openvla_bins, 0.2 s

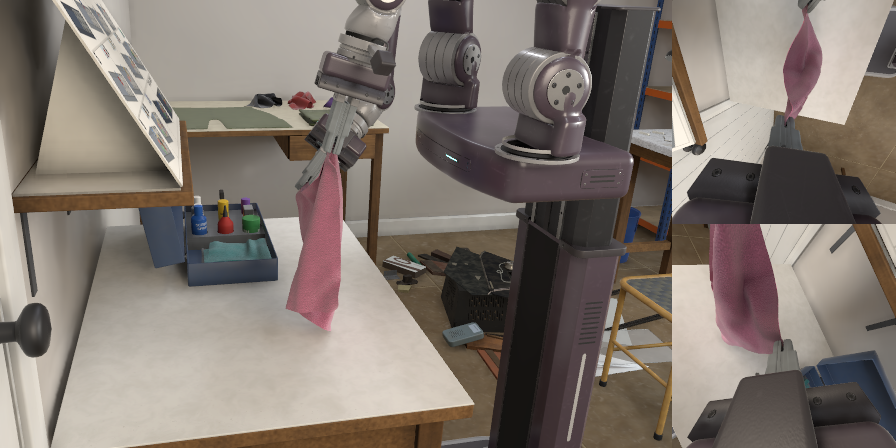R -54 -69 1136, -55 78 -30, -78 -61 -14, 2. L -5 -116 947, -29 92 26, 95 24 22, 2. Base. Camera 574, 3 -94 -35

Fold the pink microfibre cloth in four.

133 120 131 140 130 118 0 133 133 126 129 126 124 0 128 128 128
